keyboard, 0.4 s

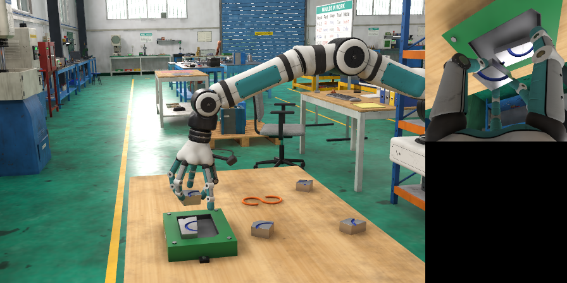R -71 404 1194, -20 98 -3, -92 -20 -34, 53, tips 0 -37 146, 89 -29 145, 20 27 145, -20 26 146, -90 -29 145. Base. Camera 520, 0 21 98, 100 2 0

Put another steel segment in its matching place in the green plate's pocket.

> a10 f20 w7 e9 l6 x14 middle 1 0 1
